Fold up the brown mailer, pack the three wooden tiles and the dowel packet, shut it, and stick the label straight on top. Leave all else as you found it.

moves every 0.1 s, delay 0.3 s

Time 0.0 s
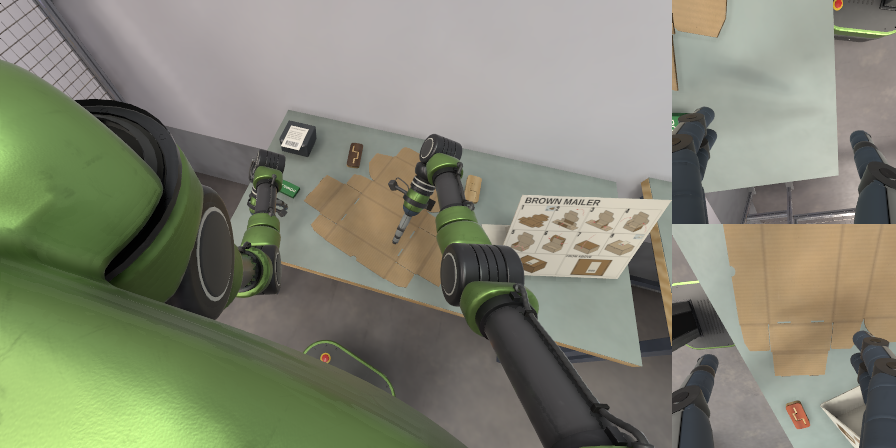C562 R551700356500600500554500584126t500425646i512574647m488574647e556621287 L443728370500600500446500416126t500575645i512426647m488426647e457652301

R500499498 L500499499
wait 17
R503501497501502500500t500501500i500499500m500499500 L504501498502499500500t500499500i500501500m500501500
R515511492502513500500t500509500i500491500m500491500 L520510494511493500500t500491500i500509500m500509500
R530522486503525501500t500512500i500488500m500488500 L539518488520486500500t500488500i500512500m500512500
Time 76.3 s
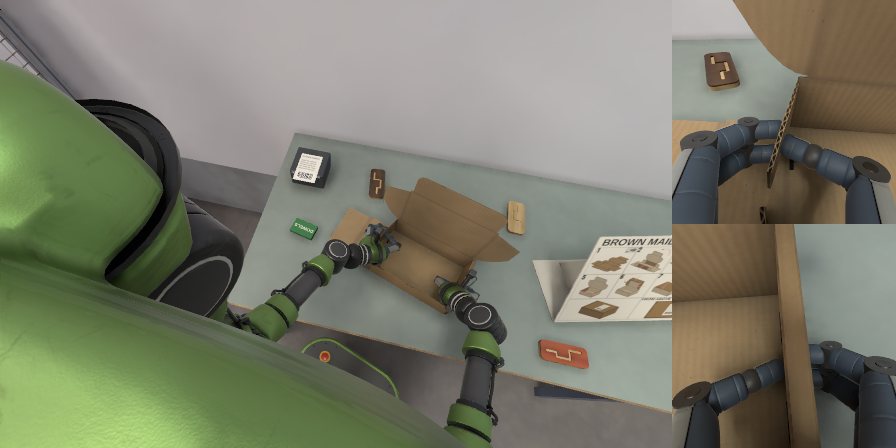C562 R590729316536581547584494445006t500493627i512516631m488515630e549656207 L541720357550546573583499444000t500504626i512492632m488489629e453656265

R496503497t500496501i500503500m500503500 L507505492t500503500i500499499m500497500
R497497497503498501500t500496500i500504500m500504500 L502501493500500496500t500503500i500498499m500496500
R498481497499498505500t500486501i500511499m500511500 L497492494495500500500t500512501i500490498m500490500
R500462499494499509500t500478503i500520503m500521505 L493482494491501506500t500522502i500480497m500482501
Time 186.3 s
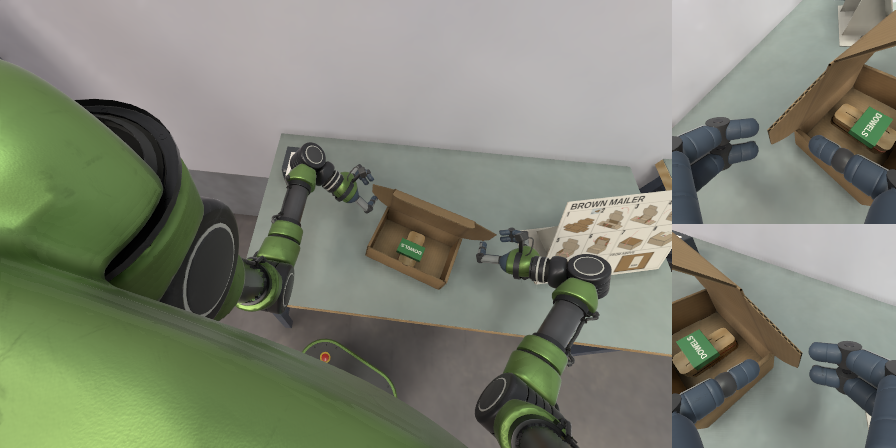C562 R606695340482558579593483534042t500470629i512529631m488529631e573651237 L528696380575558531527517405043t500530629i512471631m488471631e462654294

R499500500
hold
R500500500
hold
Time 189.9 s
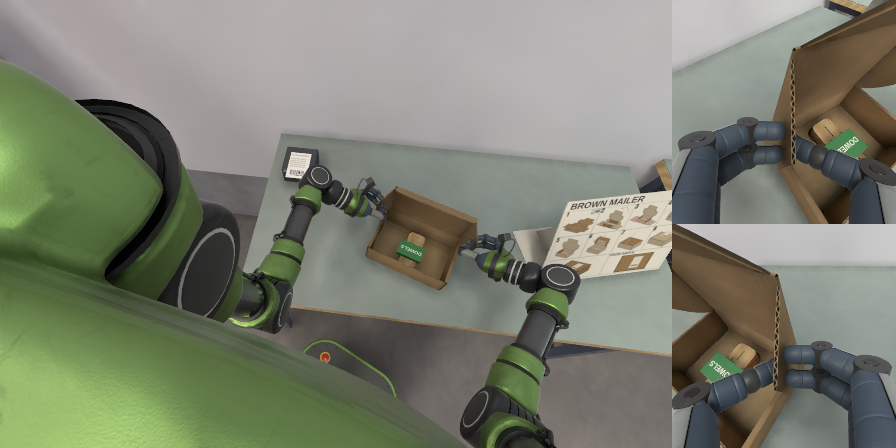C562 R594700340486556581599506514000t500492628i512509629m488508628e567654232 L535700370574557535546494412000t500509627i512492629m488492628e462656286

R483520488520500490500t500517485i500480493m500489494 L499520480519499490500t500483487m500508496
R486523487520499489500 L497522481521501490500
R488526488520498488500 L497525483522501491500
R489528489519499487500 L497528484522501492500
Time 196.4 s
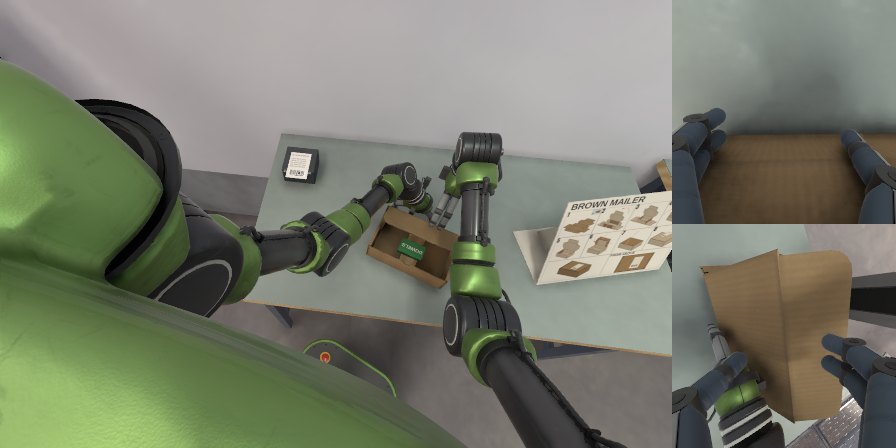C562 R569682350483593467457462418073t500455645i512544646m488544646e559638270 L564726377514597522584500446112t500565646i512437647m488436646e490642311

hold
hold
R495508491
R491517483
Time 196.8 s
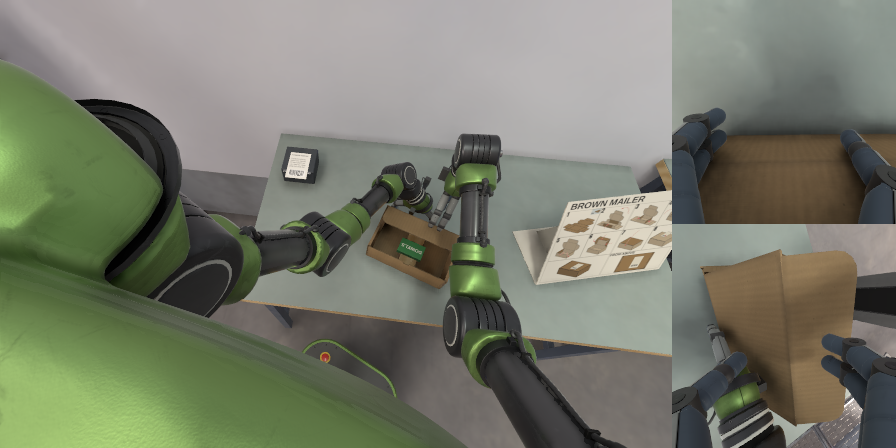C562 R569682350483593467457463418073t500455645i512544646m488544646e559638269 L564726377514597522584500446112t500565646i512437647m488436646e490642311

R488526477502500499500
R488528477505500498500
R489530478508500496500
R491529481511500494500
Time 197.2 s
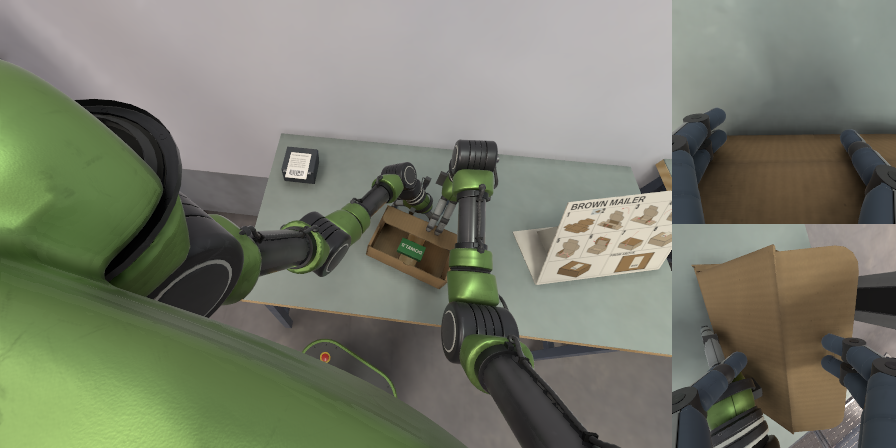C562 R567686347483593467457463418073t500455645i512544646m488544646e558639267 L564726377514597522584500446112t500565646i512437647m488436646e490642311

R493526485514500492500
R495524490517500491500
R498524494519500490500
R500526498520500490500
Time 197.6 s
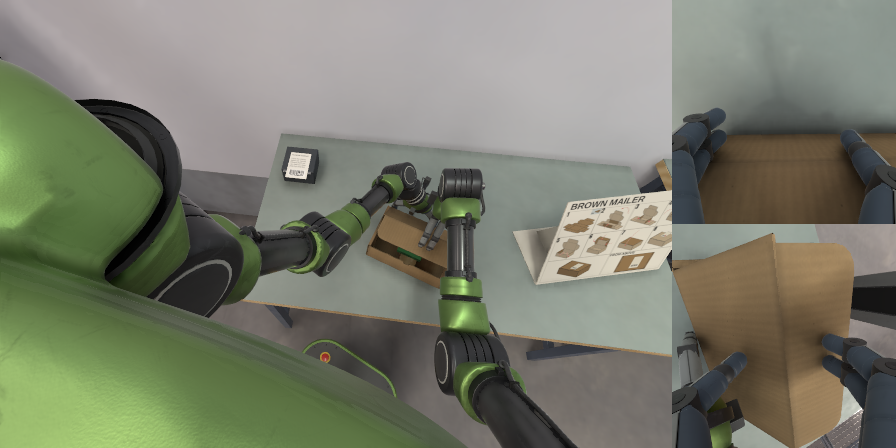C562 R564695342487596475455472415073t500455645i512545646m488545646e555646256 L564726377514597522584500446112t500565646i512437647m488436646e490642311

R503529504517499491500m500497500
R505529510513499493500i500497501m500496500
R505523510508499496500i500495501m500494501
R504513507505500498500i500494501m500493501
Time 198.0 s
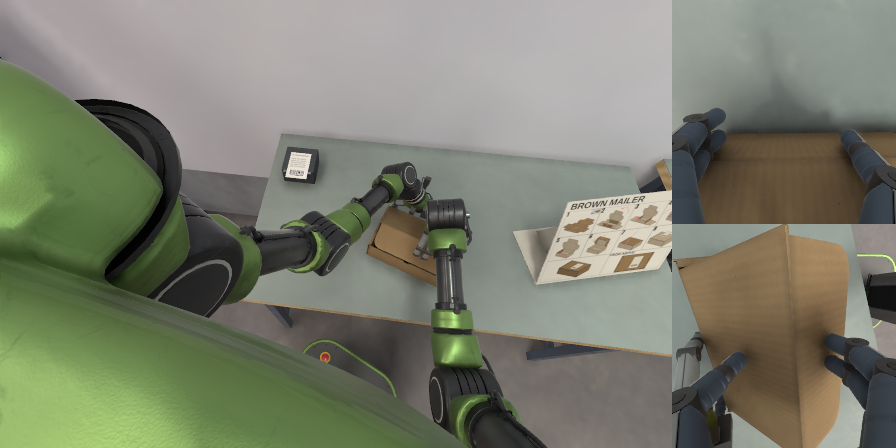C562 R563703340498600495453494412076t500455645i512547646m488547646e553652243 L564726377514597522584500446112t500565646i512437647m488436646e490642312

Ri500493501m500492501
Ri500492500m500492500
Rm500492500
Ri500493500m500492500
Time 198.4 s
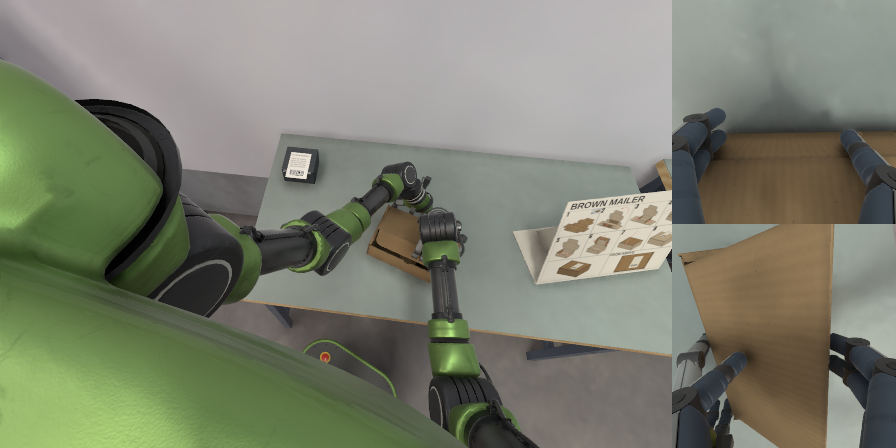C562 R565710343502600503454503411076t500455645i512548647m488548647e552653239 L564726377514597522584500446112t500565646i512437647m488436646e490642312

Ri500493500
hold
Rm500493500 Lm500500501
Rm500493500
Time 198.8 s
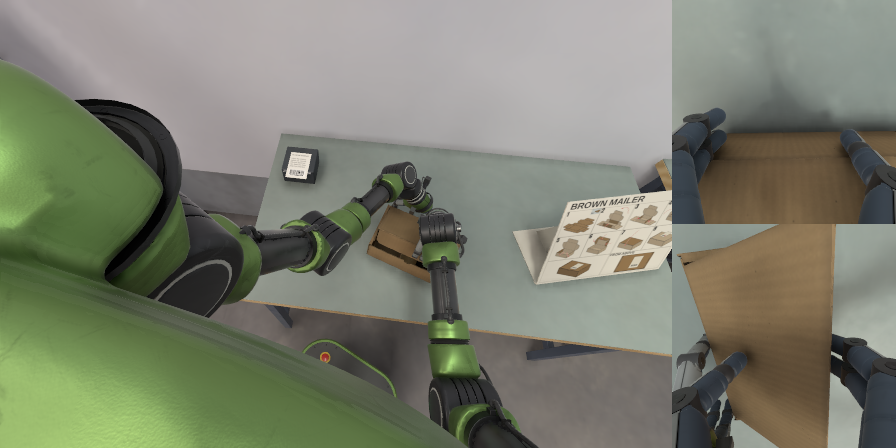C562 R565710343502600504454504411074t500455645i512545647m488545647e552653239 L564726377514597522584500446112t500565646i512437647m488436646e490642312

Ri500494500
R500504500505500497500 Lt500501499
R500509499510500495500 Lm500501500
R498514495515499492500
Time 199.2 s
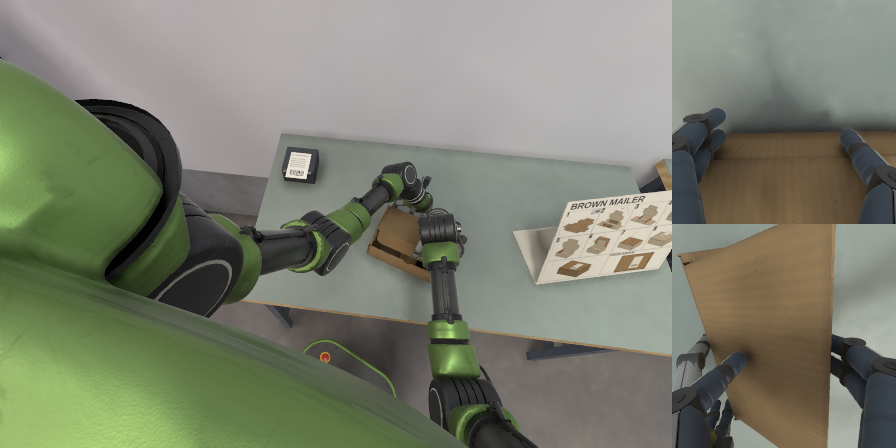C562 R565710343502600504454504411073t500455645i512544647m488544647e552653239 L564726377514597522584500446112t500565646i512437647m488435647e490642312

R497516491518499491500 Lt500501500
R495513489i500496500
R494510487505500498500i500497500m500496500
R494508488495500503500i500498500m500498500
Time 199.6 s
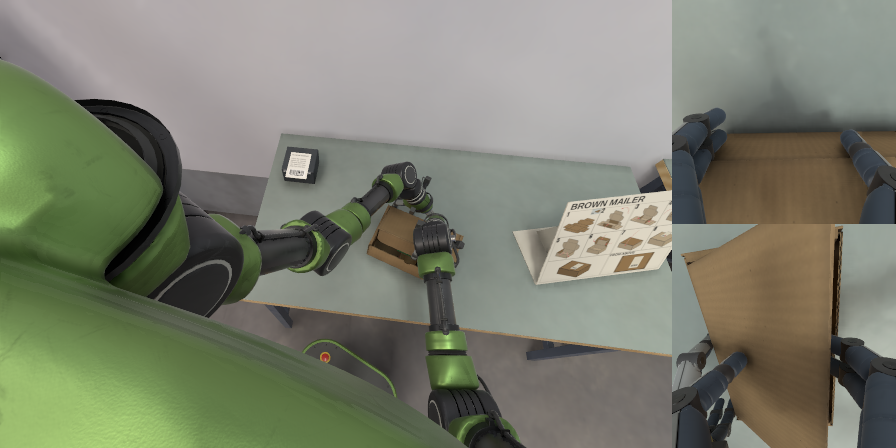C562 R565713342508599514455516412071t500454645i512542647m488542647e552654234 L564726377514597522584500446112t500565645i512437647m488436647e490642312

R494508489488500506500t500501500i500499500
R495512491486500507500t500509501i500498500
R496517492486500507500t500512501i500498500m500498500
R497517493490500505500t500512501i500497500m500497500
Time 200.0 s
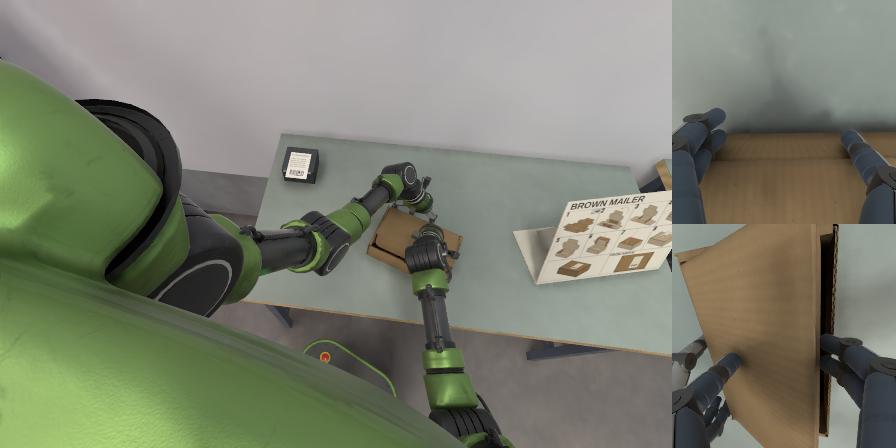C562 R563716339509598517455520413078t500447645i512542647m488542647e551656228 L564726377514597522584500446112t500566645i512437647m488436647e490642312

Rt500512500i500496499m500496499
Rt500510500i500495500m500495500
Rt500506500i500498499m500498499 Lt500499500
Rt500506500i500498498m500498498
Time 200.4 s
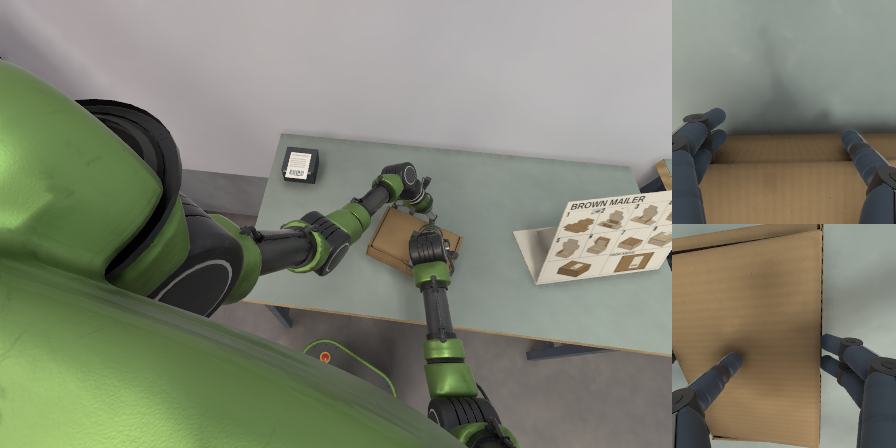C562 R562720337504600507454508411073t500452645i512541647m488541647e551655231 L564726377514597522584500446112t500566645i512437647m488436647e490642312

hold
R500505498i500500501m500500501
Rt500507500
R500506497t500505501i500501502m500501502
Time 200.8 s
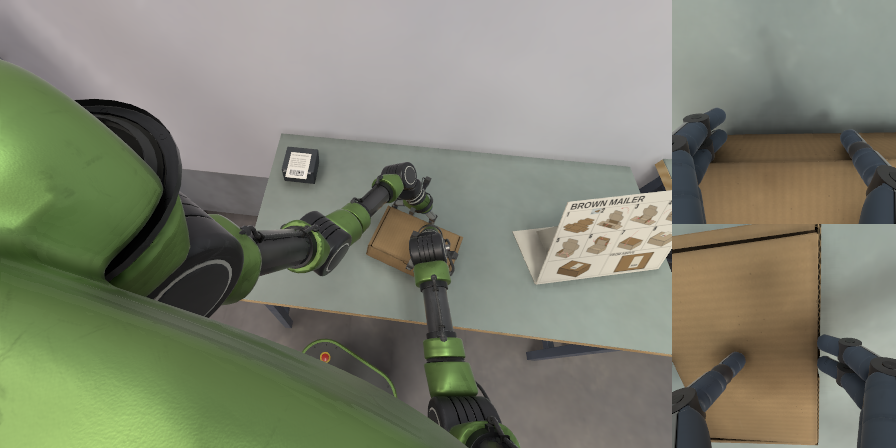C562 R561720337503600507455507411069t500453645i512539645m488539645e551655232 L564726377514597522584500446112t500565645i512437647m488436647e490642312

Rt500504500i500498497m500498497
R500507497t500503501i500499497m500499497
Rt500502500
Ri500503503m500503503
R500504498i500500499m500500499
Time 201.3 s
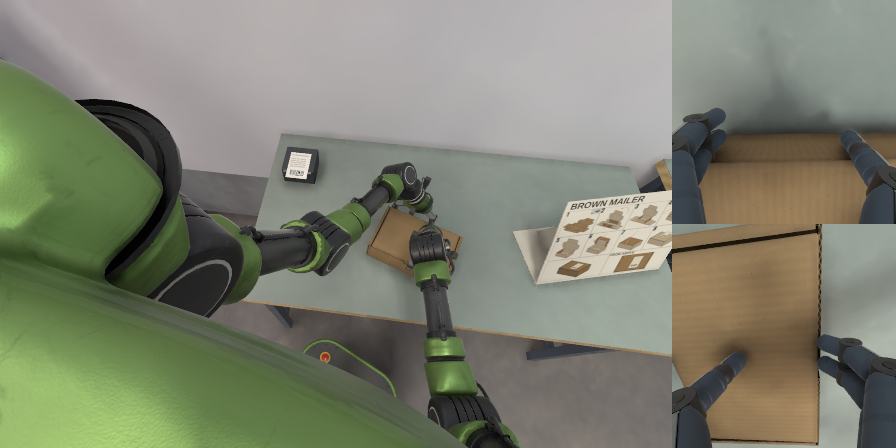C562 R562720337503600506455507411069t500454645i512540645m488540645e551655232 L564726377514597522584500446111t500565645i512437647m488436647e490642312

hold
Ri500498498m500498498
hold
hold
R500480498t500505501i500497500m500498500 L500478499t500493500i500506500m500505499
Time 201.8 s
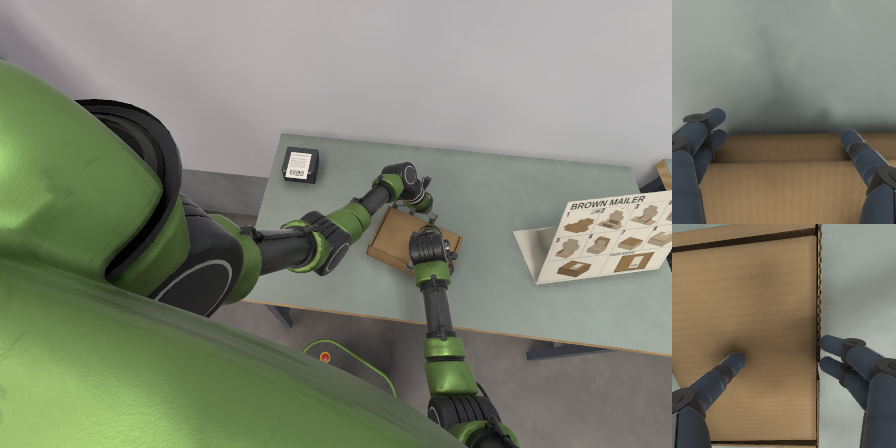C562 R561721337503600506455507411071t500453645i512541643m488541643e551655232 L564726377514597522584500446111t500565645i512437647m488436647e490642312

R500459498499502502500t500507500i500496499m500496499 L498457500t500487500i500512500m500511499
R504453500502510510500t500507500i500496499m500496499 L488448504502501501500t500487500i500512500m500511500
R508464498504520520500t500505499i500496499m500496499 L474454508503503502500t500488500i500512500m500512500
R509480498505523523500t500503491i500496490m500495490 L467469510504504503500t500487496i500512497m500513498
R507490499503517517500t500506485i500492489m500492489 L475483508t500488492i500512493m500512495
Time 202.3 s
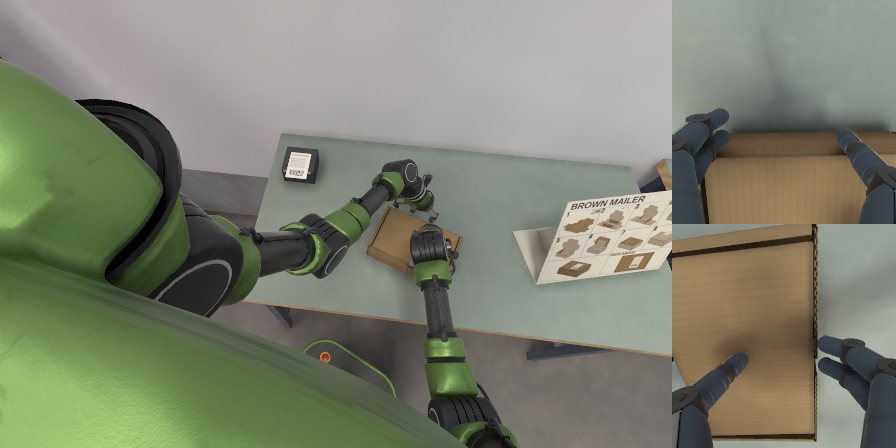C562 R561716336503600506454506411065t500457646i512539643m488539643e551655231 L564721377514597522584500446100t500559645i512442647m488441646e488643310

Rt500506486i500492490m500492490 L486494504502502502500t500486485i500513487m500513488
Rt500509492i500491496m500491496 Lt500488488i500512487m500513486
Rt500510497 Lt500489492i500511491m500511490
Rt500507499i500495500m500495500 Lt500496498i500504498m500505497
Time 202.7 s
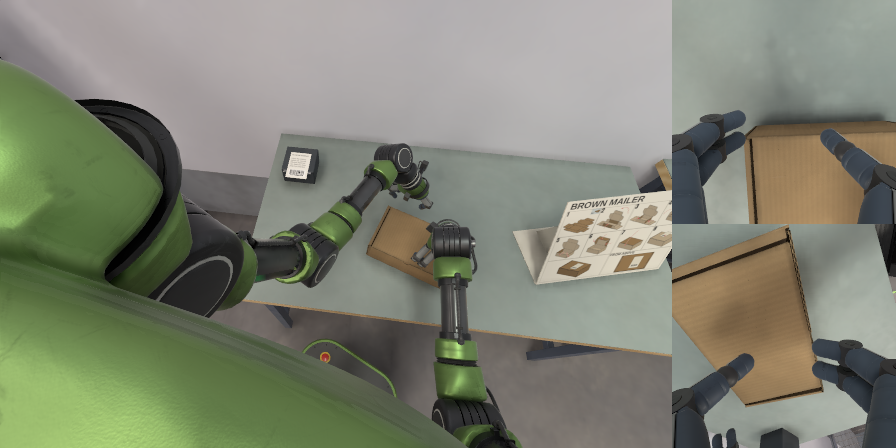C562 R563707336484598512436498423051t500464638i512532635m488532635e553655230 L556709380513596525582503443068t500542642i512458644m488457644e483647307

Rt500506500i500497500m500497500 Lt500493496i500505497m500504497
Rt500507497i500495498m500495498 L501499498t500498499i500502499m500502499
R498499499500497497500t500502500i500499500m500499500 L506499496499499499500t500491496i500507497m500508497
R498498500501496496500 L507499496t500499501i500503500m500503500
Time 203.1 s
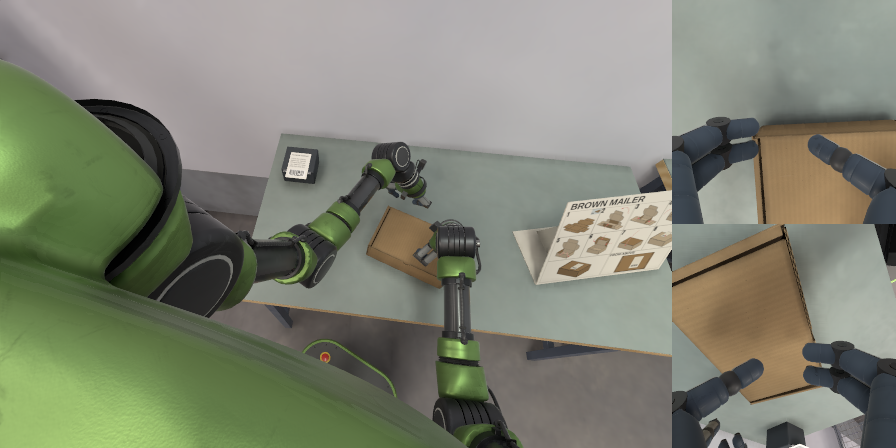C562 R564707336481598512434497425032t500475630i512523631m488523631e553655230 L555709381512596525581505442041t500529630i512471631m488471632e483647307

R502498500503506506500i500501501m500501501 L489497502502502501500t500495499i500504499m500504499
R508498499505520519500 L466494511505505504500t500503502i500499501m500499501
R512498498506532530500 L446494517509508506500i500499501
R514498497506538535500 L437495519511511508500
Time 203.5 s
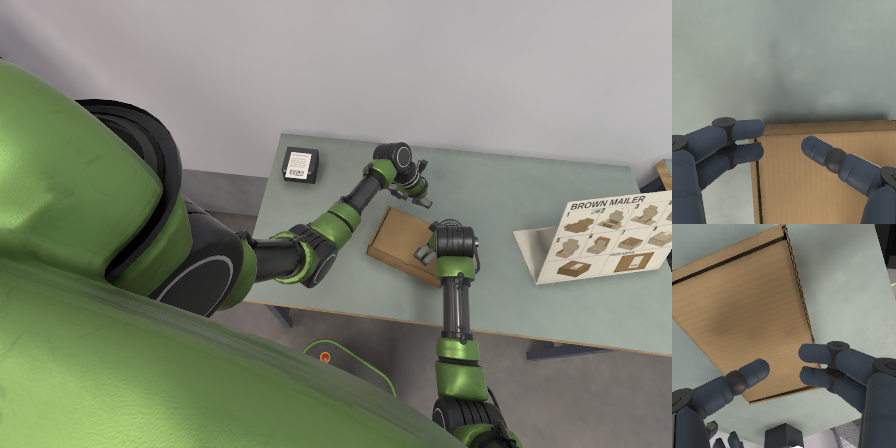C562 R563707337483598512436498423025t500479629i512521630m488521630e553655230 L556709380513596525582504443029t500523627i512476629m488476630e483647307

R514498497506541536500 L434498519513513510500
R514498498505542536500 L434501519515515512500
R514498498504542535500 L434505518517517514500
R514498498503542535500 L434509517520520516500
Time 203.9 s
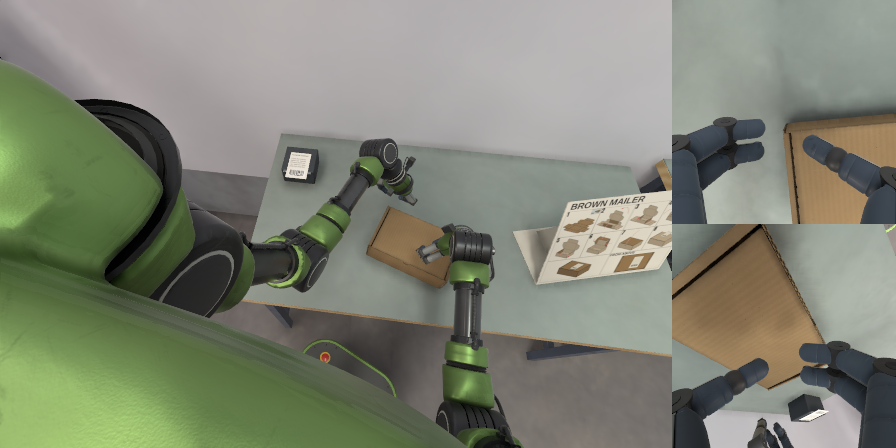C562 R566706337463590525419483443026t500478629i512521631m488521631e554655228 L543707385510594531577513437032t500525629i512476630m488476630e478649305

R513498497502542534500 L434514516524523519500
R512498498502543534500 L434517515527525521500
R511498497501543534500 L435519514527526522500
R511498498500544534500 L435519514525525521500
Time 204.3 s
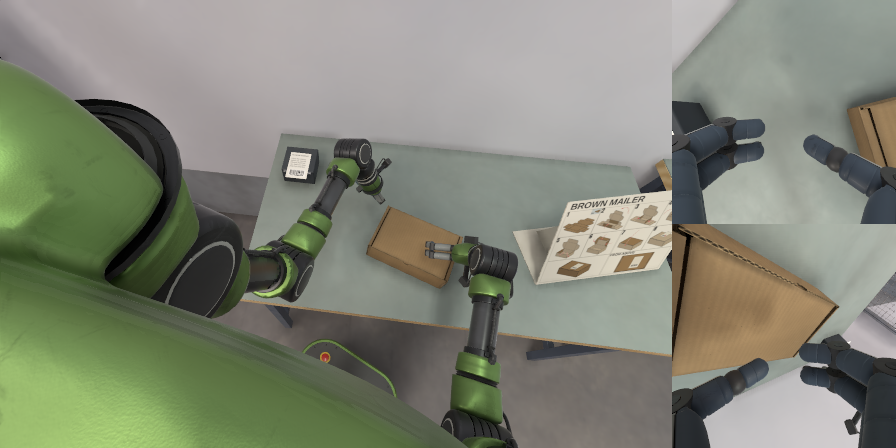C562 R571705337449567554417446487026t500478629i512521631m488521631e555656222 L518709393504587550558538428033t500526629i512476630m488476631e469653297

R511498498499544533500 L435519515522522519500
R511498499497544533500 L434520515520518516500
R511497499496544533500 L434520516517515513500
R511497499495544533500 L434521515515513511500
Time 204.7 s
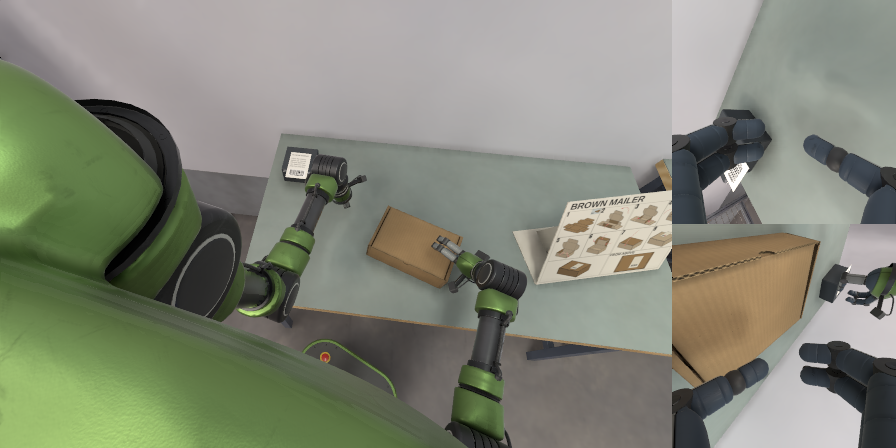C562 R574704337457549576441421517026t500478630i512521631m488521631e553656219 L500714398504572570529566431033t500526629i512476630m488476631e464655290

R510496499494544533500 L435522515512512510500
R510496500493544532500 L438522513511510509500
R510496500492544532500 L455515509
R511496501491543532500 L475508504
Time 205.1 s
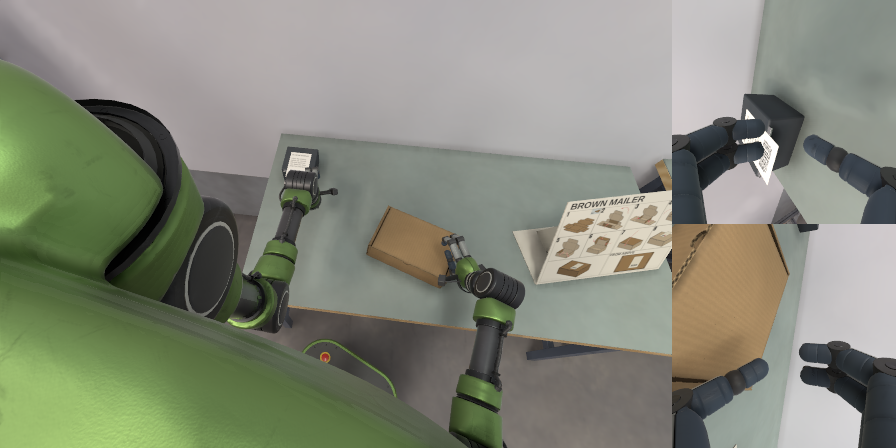C562 R579703338486541590495409540026t500478629i512521631m488521631e552657215 L476721404509556582503582444033t500526629i512476630m488476631e460656285

R511495501489543532500
R512495501488543533500 L498500500501500501500
R512495501487543533500
R512495501486542532500
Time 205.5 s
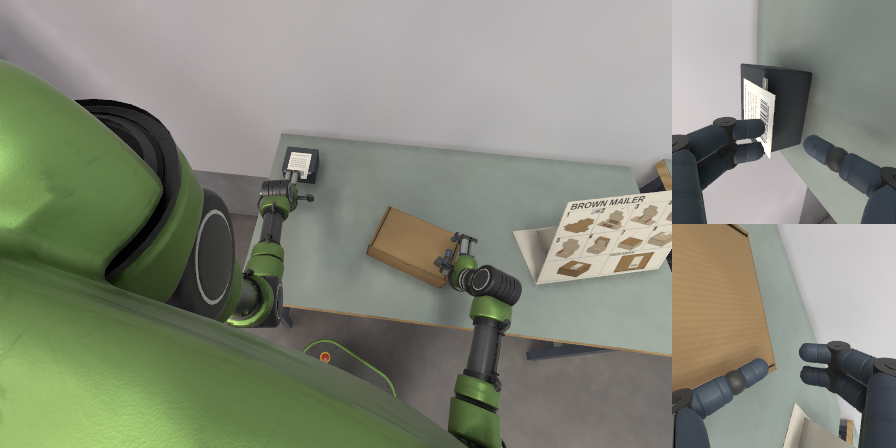C562 R583702338514549586547420538026t500478630i512521631m488521631e553657217 L463726407512550586494586450033t500526629i512476630m488476631e458656286

R512494502484542532500
R513494502483541532500
R514494502481541533500
R515494502480540533500
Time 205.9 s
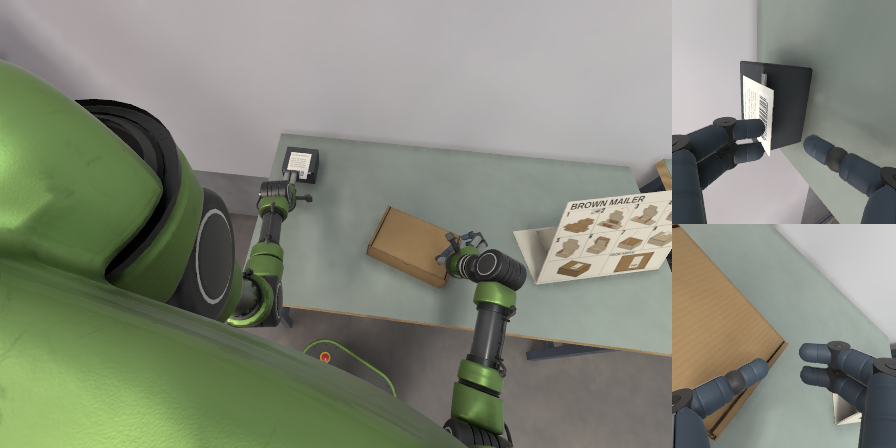C562 R587701338529566569581445519026t500478630i512521631m488521631e555656222 L462726408512550586493587451033t500526629i512476630m488476631e458656286

R515494503479539533500
R514494502479536531500
R510495501484526523500
hold
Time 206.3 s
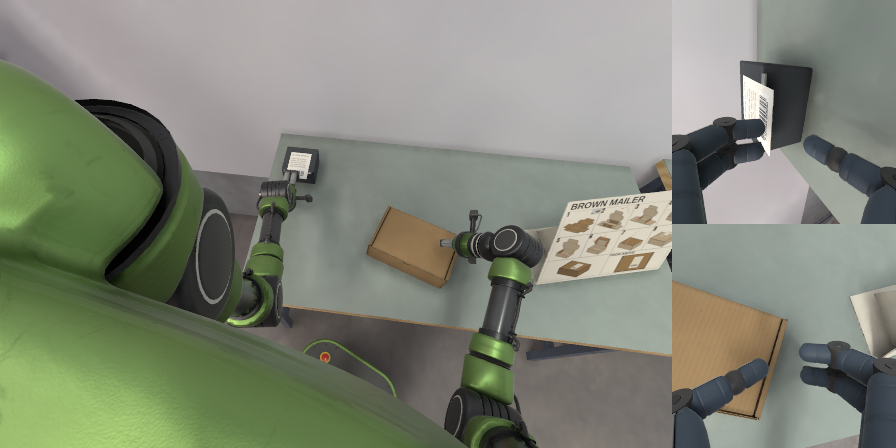C562 R591700339526588540596479484026t500478630i512521631m488521631e560654234 L462726408512550586493587451033t500526629i512476630m488476631e458656286

hold
hold
hold
hold
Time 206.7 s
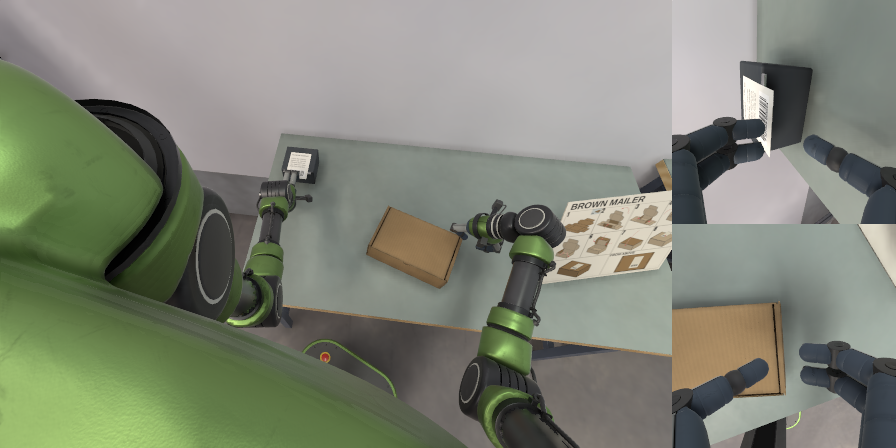C562 R594699339508598516590500455026t500478630i512521631m488521631e567650244 L462726407512550586493587450033t500526629i512476630m488476631e458656286

L502500512
L504500524
L504500528
L504500523
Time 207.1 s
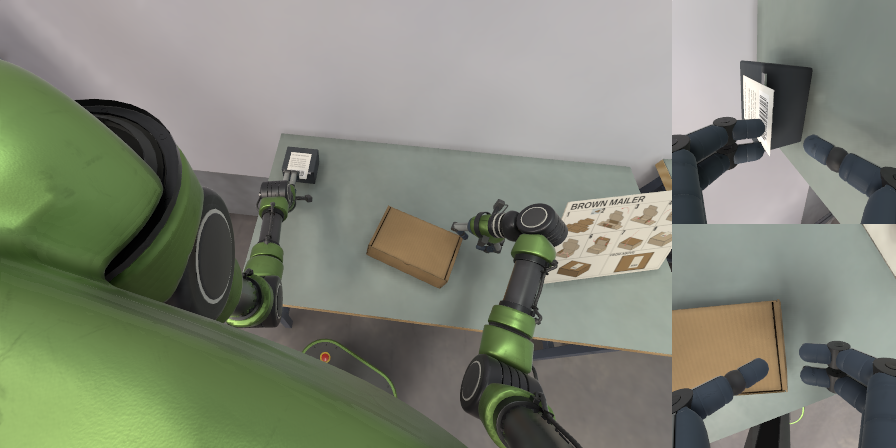C562 R594699339508599515589500454026t500478630i512521631m488521631e567650245 L462726408512550586493587451033t500526629i512476630m488476631e458656286

L502499514
hold
hold
hold
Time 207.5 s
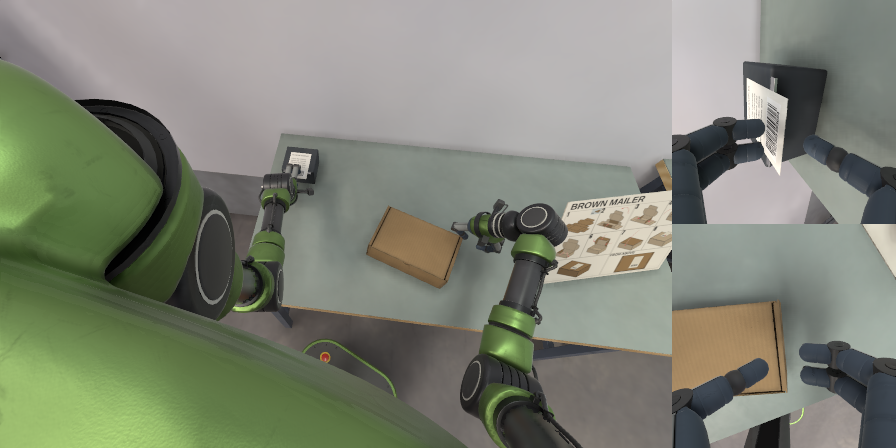C562 R594699339508599515589500454026t500478630i512521631m488521631e567650245 L463726415512550586493587451033t500526629i512476630m488476631e458654294

hold
hold
Lt500495500i500505500m500505500
hold
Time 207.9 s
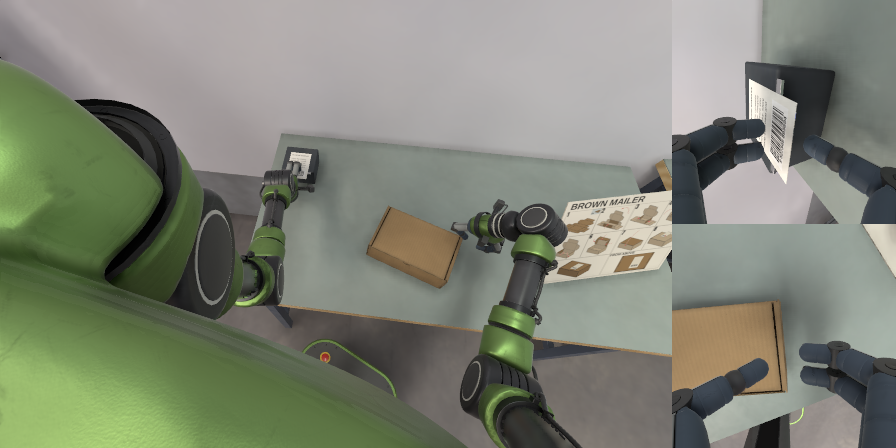C562 R594699339508599515589500454026t500478630i512521631m488521631e567650245 L464726417512550586493587451033t500526629i512476630m488476631e458654296

Lt500495500i500505500m500505500
Lt500495500i500505500m500505500
Lt500495500i500505500m500505500
Lt500495500i500505500m500505500
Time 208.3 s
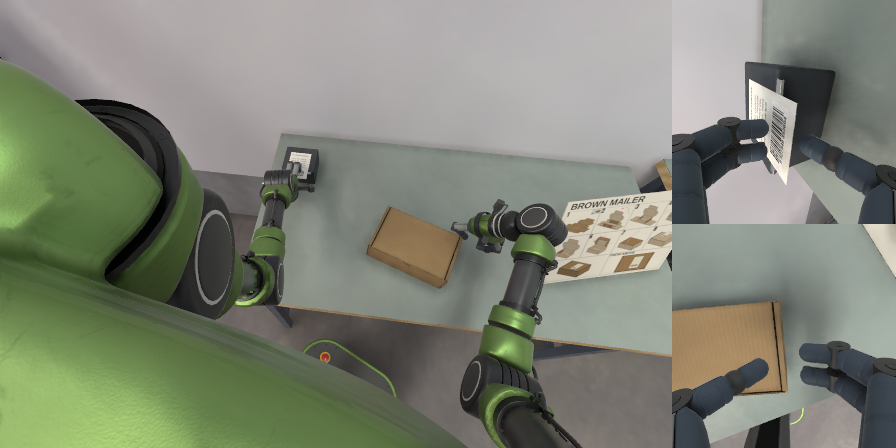C562 R594699339508599515589500454026t500478630i512521631m488521631e567650245 L464726417512550586493587451024t500521629i512480630m488480631e458654296

Lt500495500i500505500m500505500
Lt500495500i500505500m500505500
Lt500495500i500505500m500505500
Lt500495500i500505500m500505500
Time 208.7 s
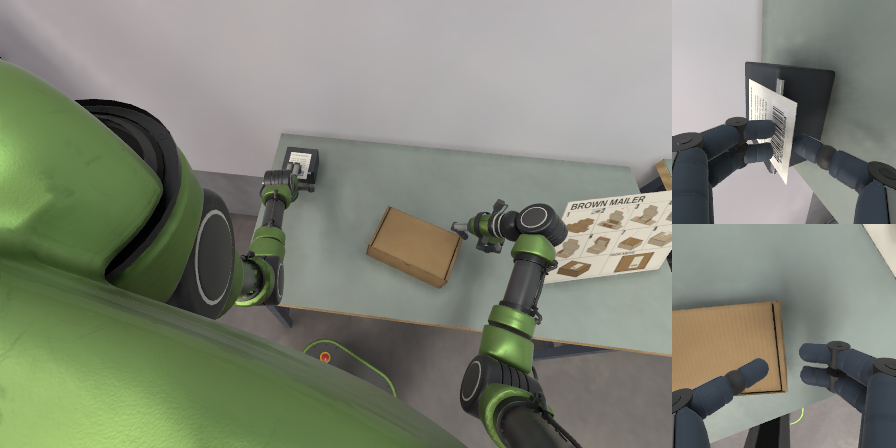C562 R594699339508599515589500454026t500478630i512521631m488521631e567650245 L464726417512550586493587451014t500516629i512485630m488485631e458654296

Lt500495500i500505500m500505500
Lt500495500i500499500m500500499
Lt500499499i500501499m500501499
Lt500493495i500507496m500507496
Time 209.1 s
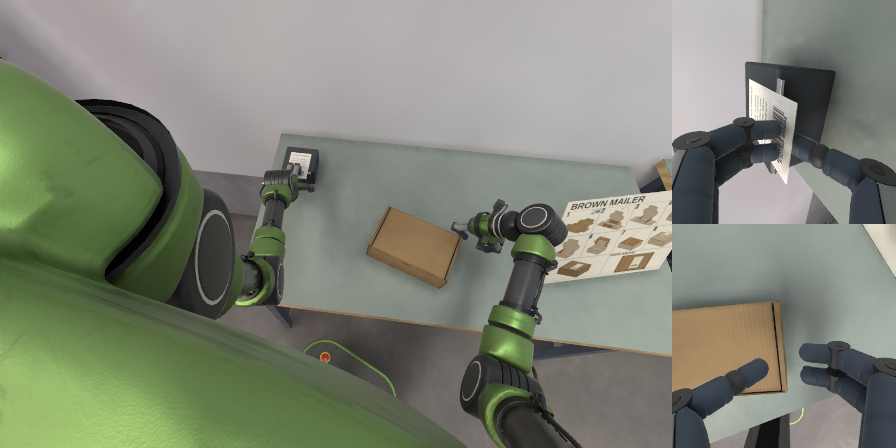C562 R594699339508599515589500454026t500478630i512521631m488521631e567650245 L464726417512550586493587451004t500511630i512490631m488489631e458654296

Lt500487489i500514492m500513492
Lt500482485i500517490m500517490
L500499495
L499497487t500486489
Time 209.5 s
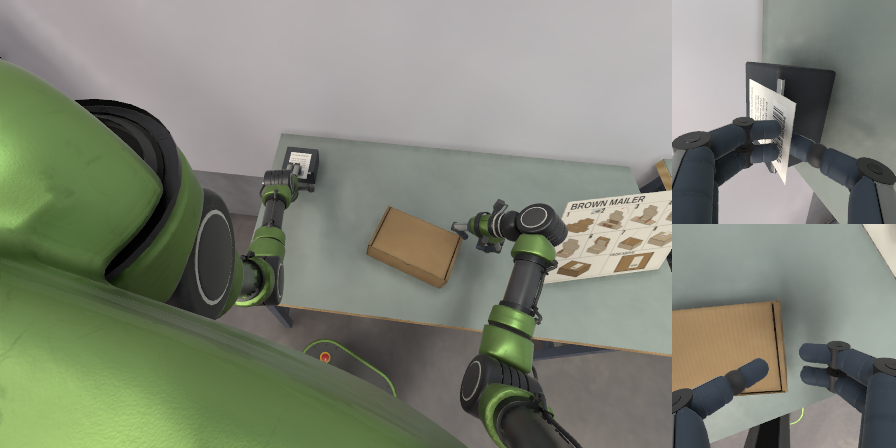C562 R594699339508599515589500454026t500478630i512521631m488521631e567650245 L464726417512550586493587451002t500509629i512489631m488489630e458654296

L498494480t500488490
L497489475t500489491
L497484476t500490492i500515490
L497482478t500491495m500515490
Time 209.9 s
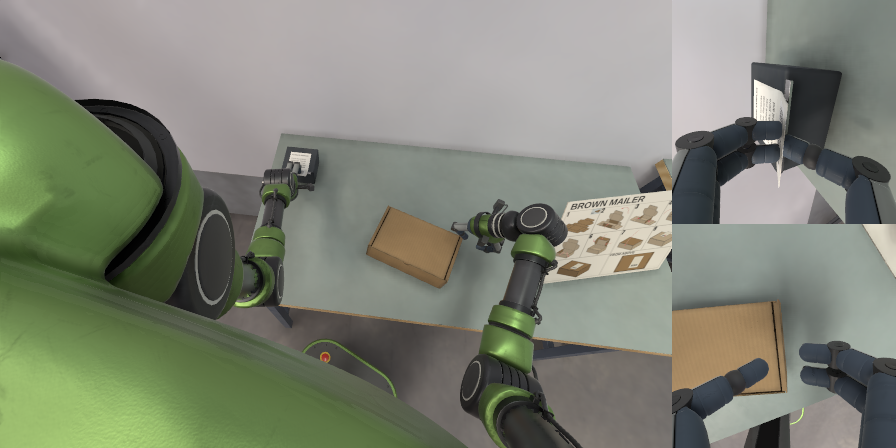C562 R594699339508599515589500454026t500478630i512521631m488521631e567650245 L464724416512549586493587451000t500504626i512492630m488492630e458654295

L498481481t500492497
L498482480t500491496i500516489m500516489
L497478478
L496472472
